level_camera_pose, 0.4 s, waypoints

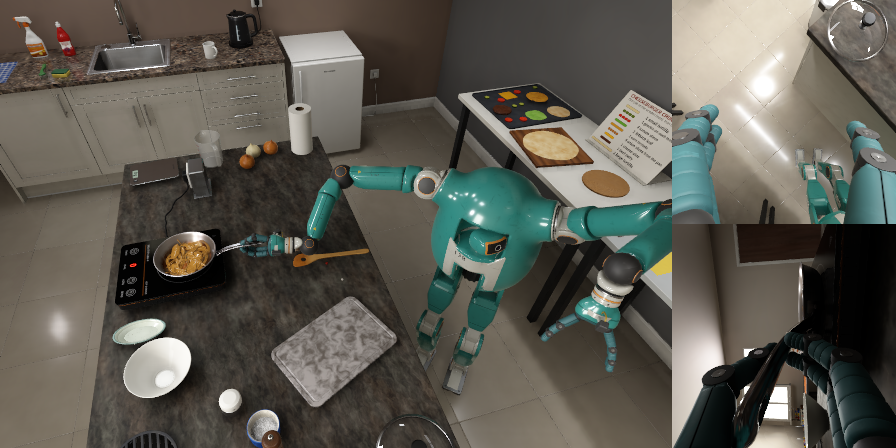R -330 1119 1062, -100 -8 -6, -8 100 0, 2, tips 0 -11 145, 12 8 146, -12 8 146. L 595 947 546, -20 93 -32, -87 -1 50, 126, tips 0 75 145, 12 -74 147, -12 -74 147. Base. Camera 2151, 0 69 72, 100 0 0
R418780515400492494492600500002t500500500i500500500m500500500 L649737386480593468413499550126t500500500i500500500m500500500 B500500500

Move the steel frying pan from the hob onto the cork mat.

R418776515401489494489599499000t500531480i500476487m500476487 L649737387
